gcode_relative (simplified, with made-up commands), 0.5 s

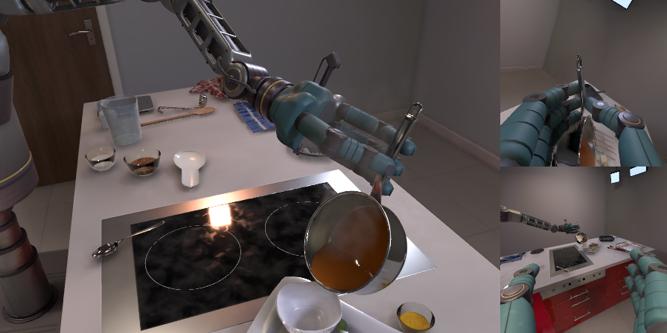R 616 6 380, 21 97 -13, 97 -22 -7, 202, tips 0 -119 232, 37 116 235, 0 116 235, -37 116 235. L 765 1040 291, 84 52 -17, 53 -72 44, 0, tips 0 15 230, 37 -15 234, 0 -14 234, -37 -17 234. Camera 1325 768 633, -87 9 -49, 14 99 -6

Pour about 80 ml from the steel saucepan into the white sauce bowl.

T1 G91 G1 X0.2 Y-1.0 Z0.0 A0.0 B0.0 C-0.1 S201.7
T2 G91 G1 X5.9 Y-12.3 Z3.4 A4.3 B1.5 C-0.1 S0.0
T2 M100 (index) 0.0 1.2 -0.6
